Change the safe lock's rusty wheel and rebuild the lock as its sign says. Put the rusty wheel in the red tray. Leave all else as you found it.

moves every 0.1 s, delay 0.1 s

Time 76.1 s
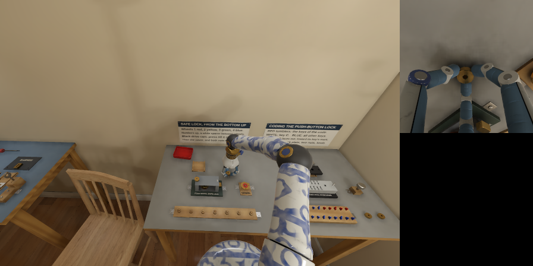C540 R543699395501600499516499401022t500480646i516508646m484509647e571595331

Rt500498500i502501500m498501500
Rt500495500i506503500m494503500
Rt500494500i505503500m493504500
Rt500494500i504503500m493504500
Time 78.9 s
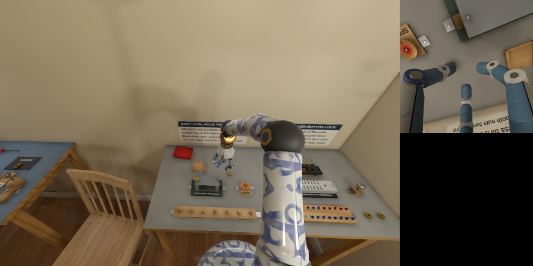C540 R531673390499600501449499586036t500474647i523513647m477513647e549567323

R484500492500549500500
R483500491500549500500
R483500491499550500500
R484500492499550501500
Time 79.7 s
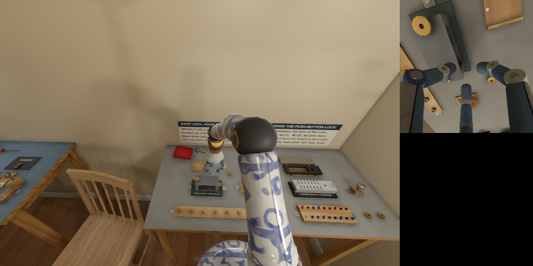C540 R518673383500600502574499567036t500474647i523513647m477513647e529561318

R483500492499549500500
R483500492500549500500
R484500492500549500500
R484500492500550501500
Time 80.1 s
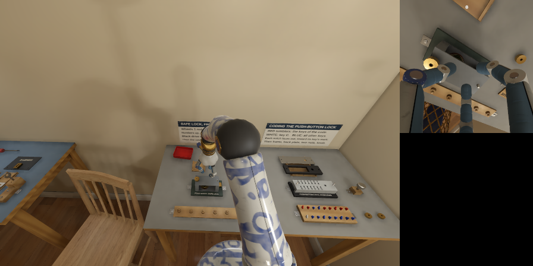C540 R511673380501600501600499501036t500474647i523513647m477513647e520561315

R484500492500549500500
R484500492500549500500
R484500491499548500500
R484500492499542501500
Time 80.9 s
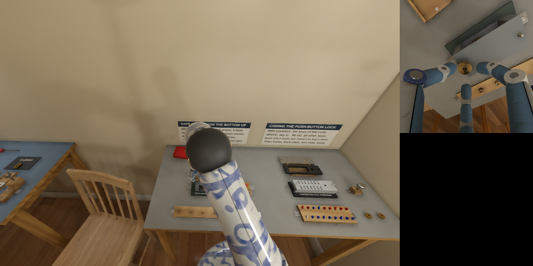C540 R498673374501600500542500409036t500474647i523513647m477513647e504562309

hold
hold
R500503500
R500507500
R500512501
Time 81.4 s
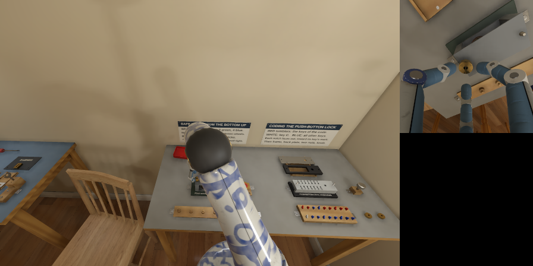C540 R497674374501600500543500410036t500474647i523513647m477513647e503562309

R500514501
R500512501
R500508500499500500500
R500504500
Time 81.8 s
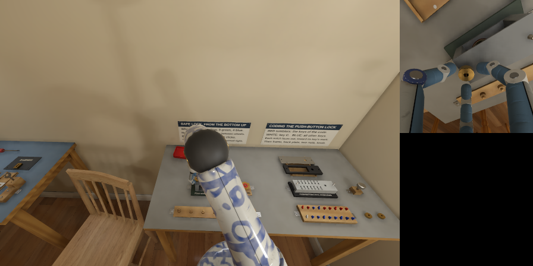C540 R497679374501600500543500410036t500474647i523513647m477513647e502565311

hold
hold
hold
Rt500505500i495498500m505498500
R501499499
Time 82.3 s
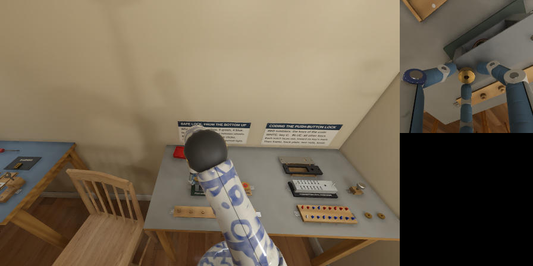C540 R497680374501600499543499410036t500474647i523513647m477513647e502565312

Rt500505500i495498500m505498500
Rt500505500i495497500m504497500
Rt500505500i495497500m504497500
Rt500501500i495497500m504497500
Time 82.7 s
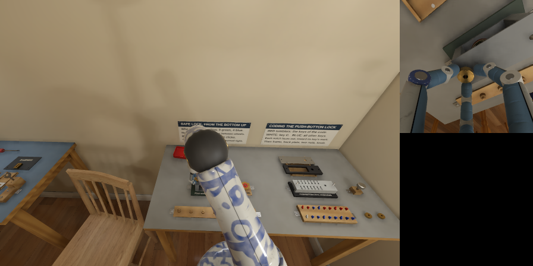C540 R497680374501600499543499410024t500480647i517510647m483510647e502565312

Rt500505498i494496497m506496497
Rt500515492i482490489m518490489
Rt500524486i472484479m527484480
R500500500t500526485i470483477m530483478
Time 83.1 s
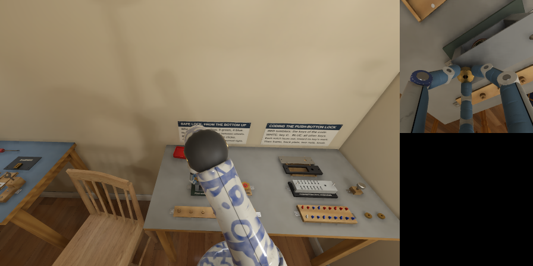C540 R497680374501600499543499410020t500481647i515509647m485509647e502565312

Ri472482478m529483478
hold
Rm528482478
R500499500500498500500i473481478
R500499500500489500500
R500499500501476500500
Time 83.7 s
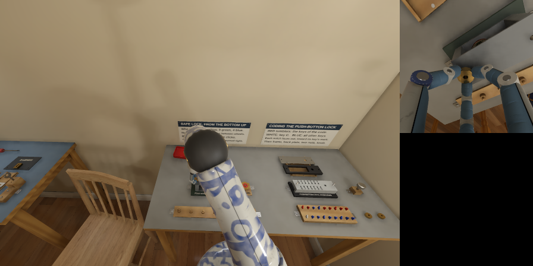C540 R497680374501600499544499410018t500483646i513509646m486509646e502565312

R500499500501461500500
R500499500500450500500
R500499500500445500500e520495506
R500499500501443500500
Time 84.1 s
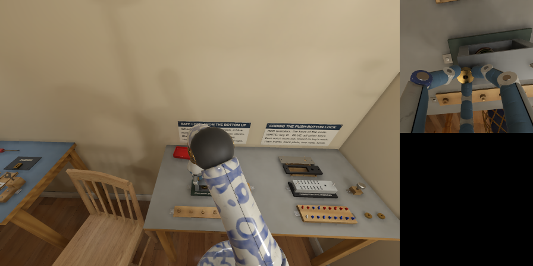C540 R497680374502600500576499435018t500482646i513509646m486509646e506564313

R500499499501444500500
R500499499500444500500
R500499499500444500500i473480478m527482479
R500499499500444500500
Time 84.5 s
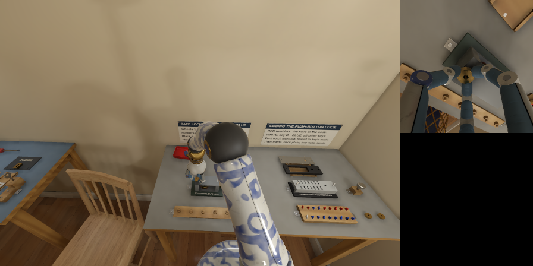C540 R497680374501600502597499523018t500482646i514509646m486509646e515563315

R501499499500443500500
R501498499500444500500
R501498499500444500500
R501499499500443500500
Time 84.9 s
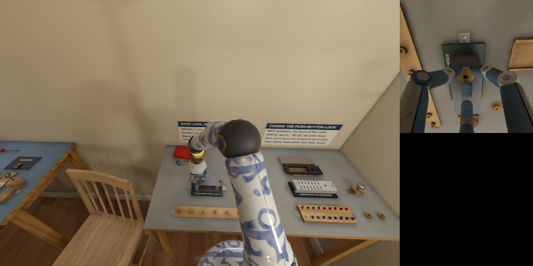C540 R497680374500600502549499587018t500482646i514509646m486509646e522563318

R501498499500444500500
R501498499500444500500e522505508
R501498499500443500500i473480478m526481479
R502498499500444500500
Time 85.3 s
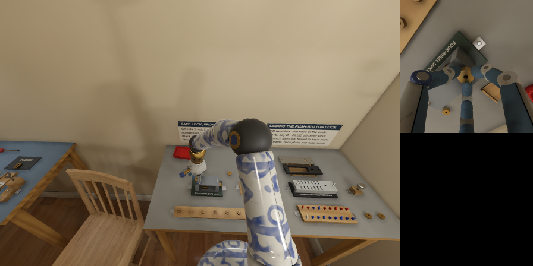C540 R497680374499600501468499595018t500482646i514509646m486509646e530564321

R502498500500445500500
R502498500500444500500
R502498500500444500500
R502498500500444500500
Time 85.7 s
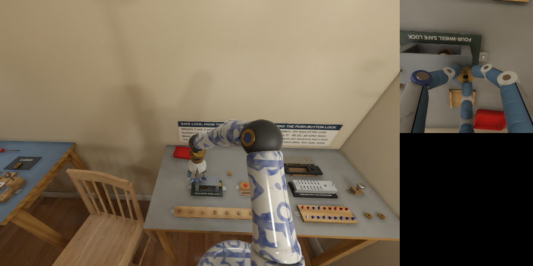C540 R497680374499600499408499540018t500482646i514509646m486509646e537567324

R502498500501444500500
R502498500501443500500
R502498501500445500500e517512506
R502498501500444500500
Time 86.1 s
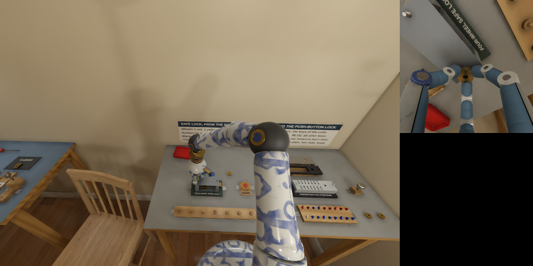C540 R497680373500600499409499460018t500482646i514509646m486509646e544571326

R502498501500444500500
R501498501501444500500
R501498501501444500500
R501498501500444500500
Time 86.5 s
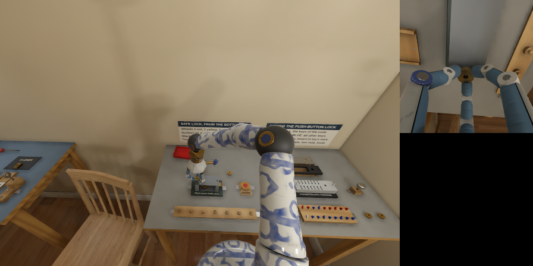C540 R497680373501600499468499405018t500483646i514509646m486509646e550576329

R501498501500444500500e514513505
R501498501501446500500t500525485i474479478m526480479
R501498501501455500500
R501498501500467500500
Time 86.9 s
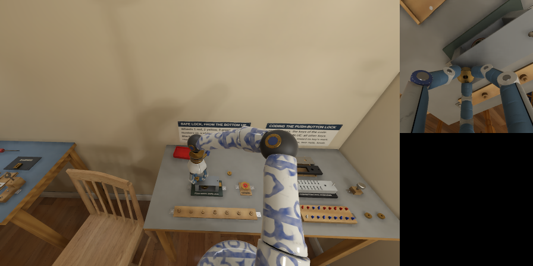C540 R497681373502600500547499412018t500482646i514509646m486509646e555581331

R501498501500482500500
hold
hold
R500500500500500500500i475479479
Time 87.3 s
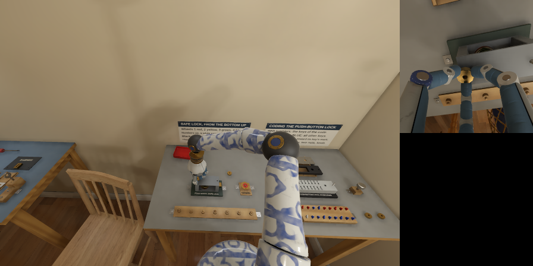C540 R497681374502600500572499431018t500482646i513509646m485508646e556583331

hold
hold
hold
R500500500500500500500
hold
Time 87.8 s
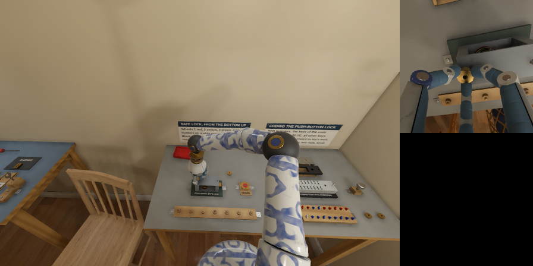C540 R497681374501600501573499432018t500482646i513508646m485508646e556583331

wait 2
Rt500524486i475481480m525482481
R500499500t500512494i488489492m513490492
R500498501499502500500t500499500i500499500m501500500
R500498501i501500500m499500500
R500498500t500499500i501501500m499500500
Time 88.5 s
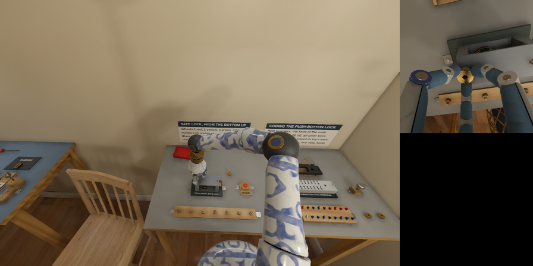C540 R497680374501600500573499431021t500481646i515509647m484510647e556583331

Rt500498499i501501499m499500499
Rt500497500i502501500m499500499
Rt500494500i506503500m496502499
Rt500496500i506503500m495503500
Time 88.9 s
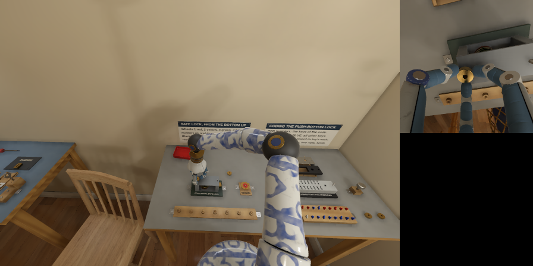C540 R497680374501600500572499431025t500478646i516510646m482510646e556583331

Ri505502500
R500500500t500499500
hold
hold
R500499500500508500500
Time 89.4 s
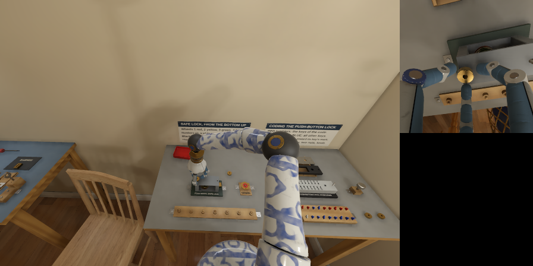C540 R497680374501600500572499431035t500474646i522513646m477513646e556583331

R500498500500519500500
R500498500500534500500
R500499499500547500500
R500500500499555500500
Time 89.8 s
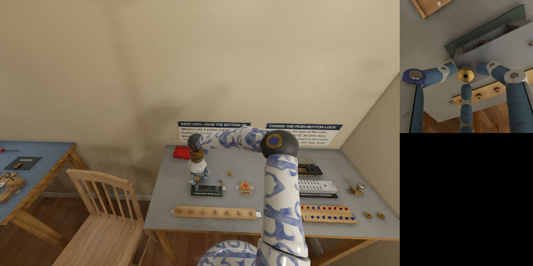C540 R497680374501600500543499410036t500474646i522513646m477513646e555581330

R500500500499558500500e490491497
R500500500499557500500
R500500499499557500500
R500499500500557500500
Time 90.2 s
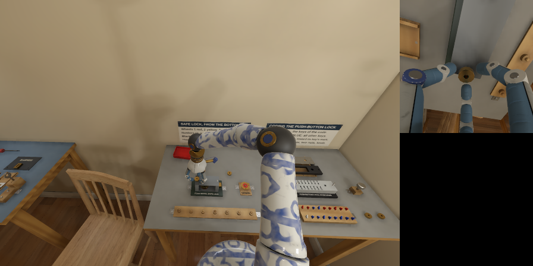C540 R497680374500600498461499408036t500474646i522513646m477513646e550576329

R500499500500557500500
R500500500499558500500
R500500500499557500500
R500500500499557500500
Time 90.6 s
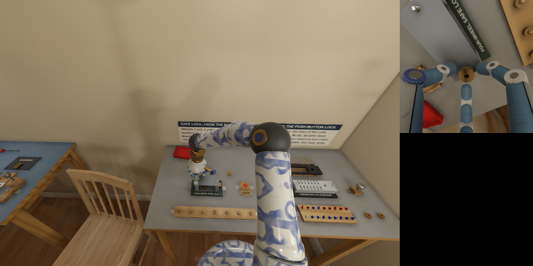C540 R497680374499600499405499469036t500474646i522513646m477513646e544571326

R500500499499557500500e487492494
R500499500499557500500
R500500500500558500500
R500500500500558500500
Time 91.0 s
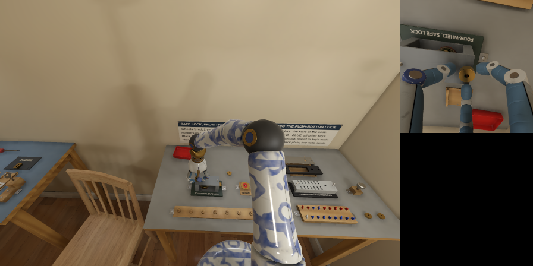C540 R497679374498600499414499551036t500474646i522513646m477513646e537567323

R500500500499557500500
R500499500499557500500
R500500499499558500500
R500500499500558500500
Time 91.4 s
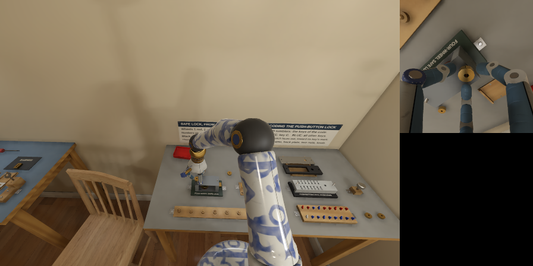C540 R497679374499600501481499598036t500474646i522513646m477513646e530564320

R500500500500557500500e484497494
R500500500499557500500
R501500500499557500500
R500500499500558499500
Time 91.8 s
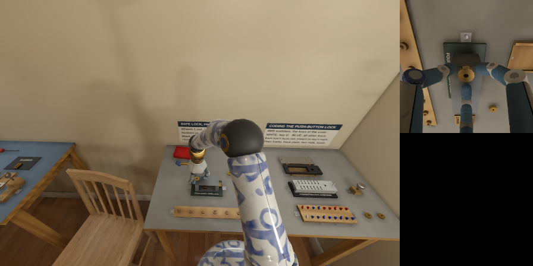C540 R497680374499600501562500579036t500474646i522513646m477513646e522562318

R500500499500557499500
R500500500500558500500
R500500500500558500500
R500500500500558500500
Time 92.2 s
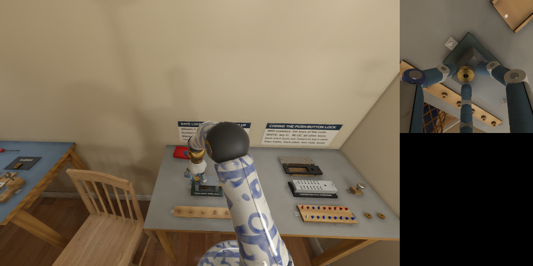C540 R498679374501600501599499516036t500474646i522513646m477513646e514562315

R500500500499557500500
R500500500499557500500
R500500500500557499500e485504496
R500501500500549499500
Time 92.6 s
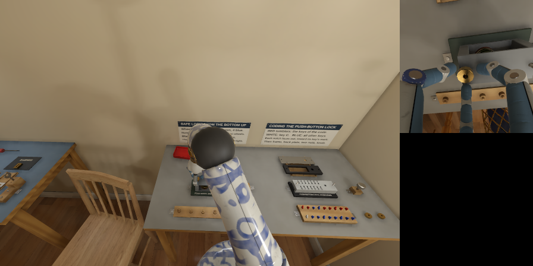C540 R497679374501600500577499436036t500474646i522513646m477513646e506564313

R500503500500538500500e484506496
R500503500500524500500
hold
R501500500500502500500
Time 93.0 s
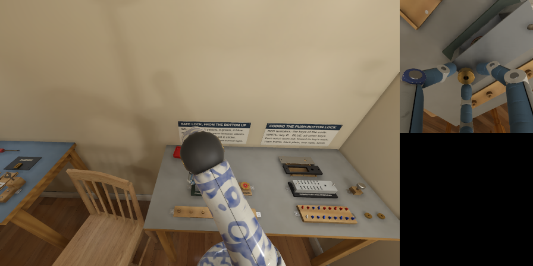C540 R497680374501600499528499404036t500474646i522513646m477513646e500566311

hold
hold
R500499500e496501498
R501498500e494502497
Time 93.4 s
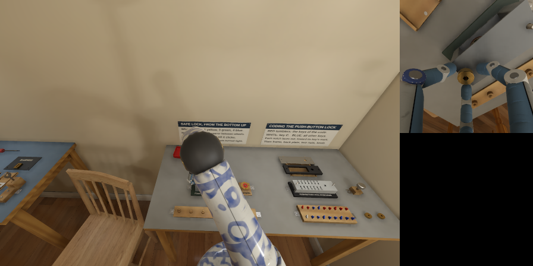C540 R497680374501600500527499404036t500474646i522513646m477513646e500566311

hold
hold
hold
Rt500504500i496498500m504498500
hold
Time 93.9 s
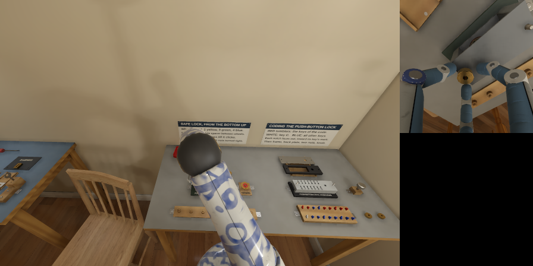C540 R498680374501600499528499404036t500474646i522513646m477513646e499566310

Rt500504500i496498500
Rt500504500i496498500m504498500
Rt500504500i496498500m504498500
Rt500504500i496498500m504498500
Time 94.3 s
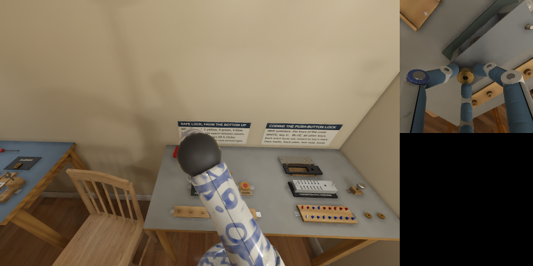C540 R498680374501600499528499404026t500479646i518511646m481511646e499566310

Rt500499500i496497500m499500500
Ri496497500m499500500
Rt500505498i495497497m507496497
Rt500513495i487492492m516491492
Rt500515493i484491489m519489490
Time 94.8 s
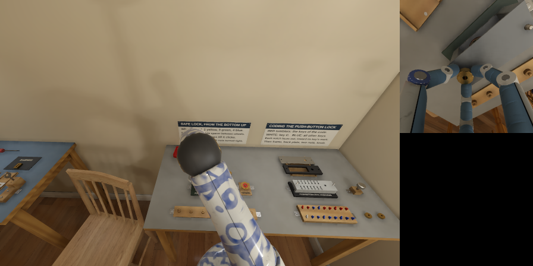C540 R498680374501600499528499404023t500479647i514508647m482511647e499566310

Rt500514494i484491490
R500499500500493500500t500513494
R500499500501481500500
R500499500501466500500
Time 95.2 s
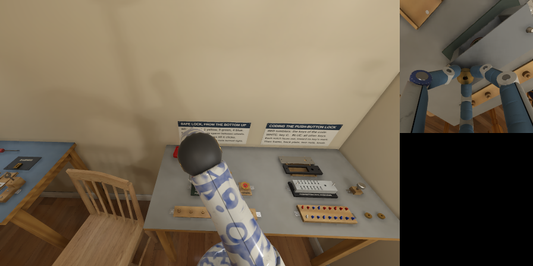C540 R498680374501600500535499406019t500482646i513507646m484510646e499566311

R500499500500453500500
R500499500500445500500t500514494i483491490m518490490
R500499499501443500500t500516493i481490489m521489488
R500499499501443500500t500518491i479489486m523487486
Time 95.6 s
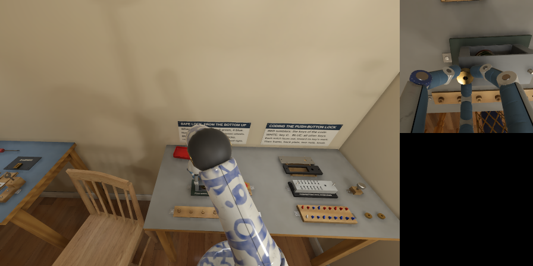C540 R498680374501600501582499442019t500482646i513507646m484509646e504564312

R500499499500442500500t500519490i478489485m523487485
R501499499500442500500
R501499499500443500500
R501498498500442500500
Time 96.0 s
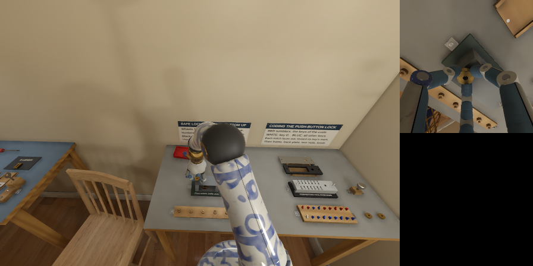C540 R497680374500600502597499523018t500482646i514507646m485510646e512563314

R501498499500442500500
R502498499500443500500
R502498499500443500500
R502498499500442500500
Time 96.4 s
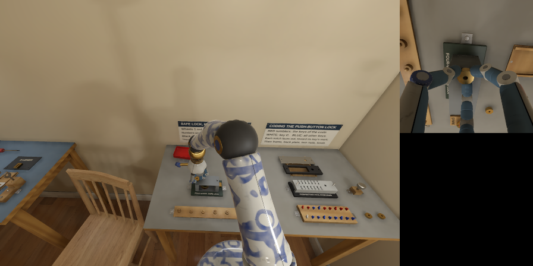C540 R497680374499600501538499593018t500482646i514507646m485510646e519562317

R502498500500442500500i477490485m522485485
R502498500500442500500
R502498500500443500500e523505508
R502498501500442501500
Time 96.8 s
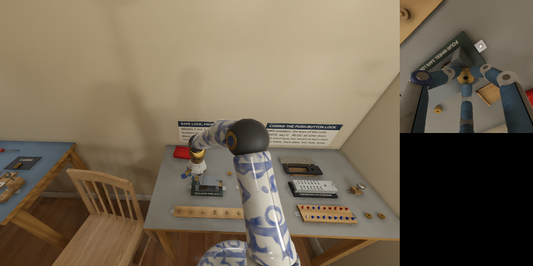C540 R497680374499600500455500589018t500483646i514507646m484510646e527564320

R502498501500442501500
R502498501501442500500
R502498502501443500500
R501498502501442500500
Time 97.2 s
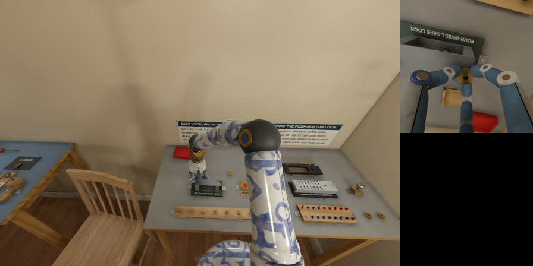C540 R497680373499600499403500525018t500482646i514507646m484510646e535567323

R501498502501443500500
R501498502501442500500
R500498502500443500500
R500498502500442500500i476490486m523486485
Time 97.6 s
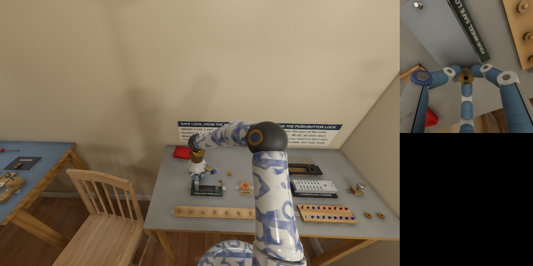C540 R497680374500600498411499454018t500483646i514508646m485510646e541570326

R500498501501443500500
R500498501501442500500
R499498501501442500500
R499498500500443500500
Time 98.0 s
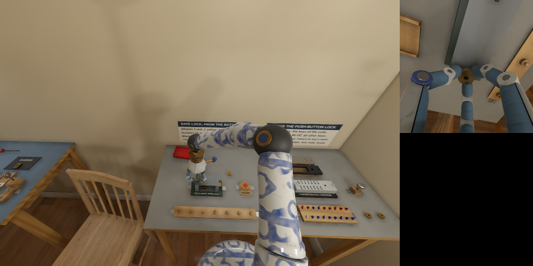C540 R498680374502600499487499401018t500484645i514509646m484511646e547574328

R499498500500443500500e516512505
R499498500500450501500
R500498499501462501500
R500498499501477500500
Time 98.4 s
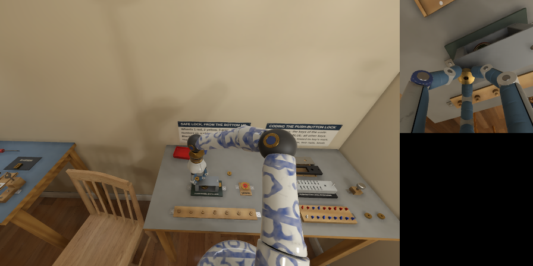C540 R497681374502600500560499420018t500484646i513509646m484511646e553580330

R500498499500490500500
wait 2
R500498499500500500500t501512494i483493490m517489490
Rt500504499i495498498m505497498
Rt500499500i501500500m499500500
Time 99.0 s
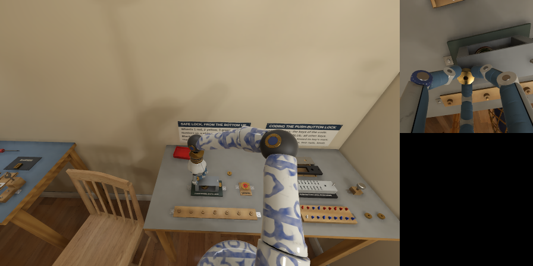C540 R497681374502600500571499430018t500483646i513509646m484510646e554580330

Rt500499500i501501500m499501500
Rt500499499i501501500m499501500
Rt500499499i501501499m498501499
R500499500t500495500i506504500m496502500
Rt500493500i507504500
